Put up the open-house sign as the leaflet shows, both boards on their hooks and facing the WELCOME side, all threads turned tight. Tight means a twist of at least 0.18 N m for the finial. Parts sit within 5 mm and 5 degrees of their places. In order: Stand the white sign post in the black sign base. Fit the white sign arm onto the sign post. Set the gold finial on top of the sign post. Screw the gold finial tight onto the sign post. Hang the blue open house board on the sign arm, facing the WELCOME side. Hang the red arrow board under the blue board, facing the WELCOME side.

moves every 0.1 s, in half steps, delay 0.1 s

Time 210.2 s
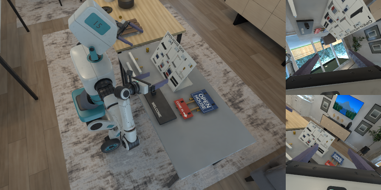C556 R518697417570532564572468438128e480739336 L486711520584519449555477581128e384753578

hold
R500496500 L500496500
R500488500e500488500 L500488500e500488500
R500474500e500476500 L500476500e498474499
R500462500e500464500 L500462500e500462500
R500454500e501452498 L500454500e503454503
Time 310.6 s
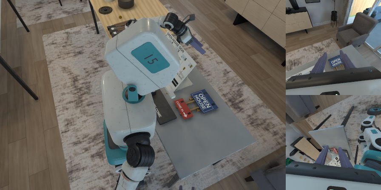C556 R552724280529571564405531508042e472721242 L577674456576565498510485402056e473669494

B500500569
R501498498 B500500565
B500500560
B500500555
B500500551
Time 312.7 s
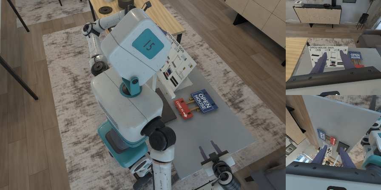C556 R582729331503564576418545465064e521726257 L528674491570565529549485414056e417669484

R548536580518484472509
R548536580518484472500
R548534580518484472509
R548534580518484472500
R548534580518486472509
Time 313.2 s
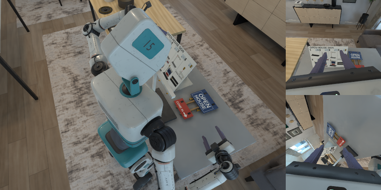C556 R595739353504549587439570463082e529735266 L528674491570565529549485414056e417669484

R548536580518486472500
R548536580519484470509e536536562
R548534580519484470500e538536569
R546534580518484472510e540530572
R546536580518484472500
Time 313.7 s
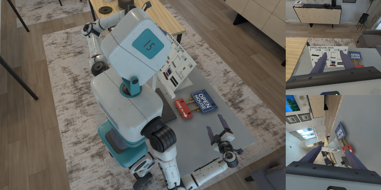C556 R608748375500532595465589470110e540744283 L528674491570565529549485414056e417669484

R546536580518484472509
R546536578518486472500
R545538577518486472509
R541542576516486473500
R535548573513488477500
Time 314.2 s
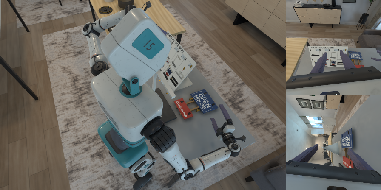C556 R620758396491516598494598483128e555745305 L528674491570565529549485414056e417669484

R521558556508492486500
R509562540504496493500
R501556525
R499542516
R500522508
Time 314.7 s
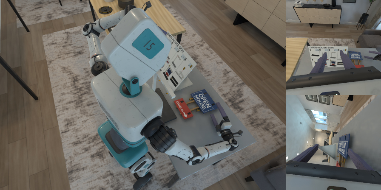C556 R622773407487512598502599488128e563741319 L528674491570565529549485414056e417669484

hold
R500502500
hold
hold
hold
R498506514
